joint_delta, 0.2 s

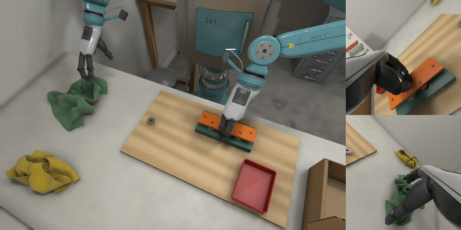R joints 45 94 -33 137 63 -69 61, 419 -373 129, 0 0 -100, 98 -18 0, 96, tips 15 -12 123, 21 106 124, 4 106 125. L joints 113 31 -111 115 57 -63 83, 515 78 80, -1 0 -100, -98 21 1, 20, tips 15 -30 124, 22 -65 125, 4 -64 125. Torso joints 265. Base. Camera 852 29 592, -53 -19 -83, -27 96 -5

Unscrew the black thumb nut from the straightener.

R500499500499500500500500 L489404519455534297769486t502486496i499509497m500503499 B500500500
